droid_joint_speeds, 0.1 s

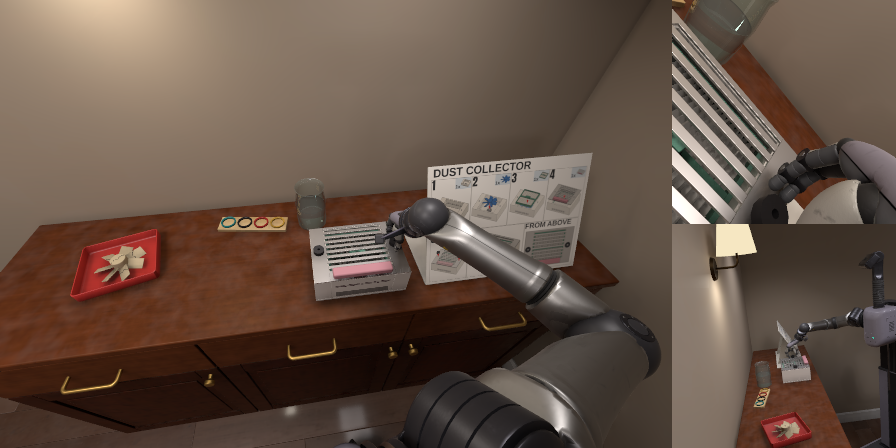R joints 140 110 41 118 50 69 -134, 415 -420 957, 0 0 -100, 88 -47 0, 34, tips 13 16 104, 20 63 106, 6 63 106, -9 34 56. Torso joints 810. Base. Head -33 46. Camera 116 -48 1484, 58 -38 -72, -55 -83 0

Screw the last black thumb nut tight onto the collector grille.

[0.00, 0.01, 0.01, 0.00, 0.00, 0.00, -0.01, 0.58, 0.000, 0.000, 0.000, 0.000, 0.000, 0.000, 0.000, 0.000, 0.000, 0.000, 0.000, 0.000, 0.000, 0.000, 0.000, 0.00, 0.00, 0.00]
